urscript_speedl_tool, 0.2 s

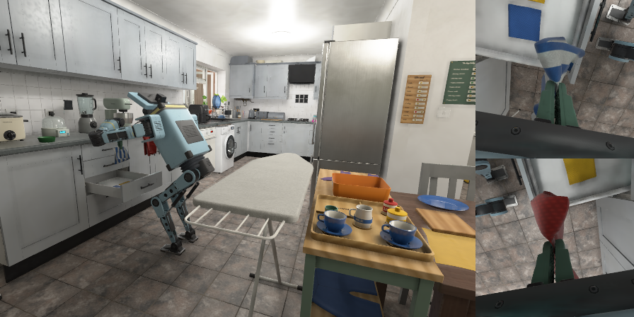R -823 270 2325, 0 100 -1, -93 0 37, 4. L -949 353 2011, 0 100 0, 93 0 -37, 4. Base. Camera 1207, 1 20 98, 100 -3 0

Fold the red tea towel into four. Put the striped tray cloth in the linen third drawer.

speedl(in_tool([-0.001, 0.001, 0.066, 0.00, 0.00, 0.00]), a=5) # right
rq_move(255) # right
speedl(in_tool([0.001, -0.003, 0.069, 0.00, 0.00, 0.00]), a=5) # left
rq_move(244) # left
set_base([0.000, 0.000, 0.00])
